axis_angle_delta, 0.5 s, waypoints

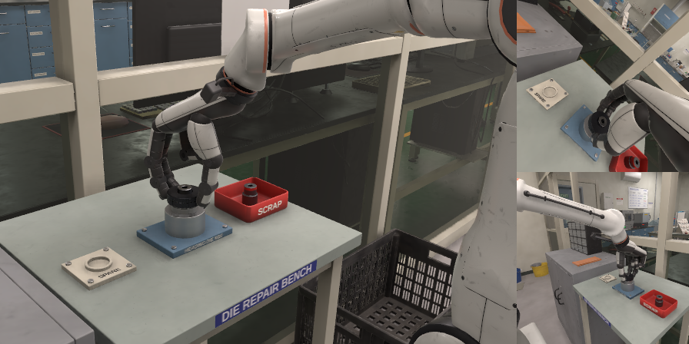R 570 -101 83, 0 0 -100, 100 7 0, 48, tips 21 32 176, 34 102 178, 9 101 177, -14 57 86, -30 57 78. Camera -9 507 453, 54 -76 -37, -80 -59 4

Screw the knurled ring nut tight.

position: 0.0 0.2 0.1; rotation: 0.01 -0.01 -1.00 24.0; gripper: 3.3; thumb: 0.5 4.0 -1.2; index: -0.3 -2.1 -0.5; middle: 0.0 -1.9 -0.6; ring: -0.1 0.2 -0.5; little: -0.1 0.2 -0.5
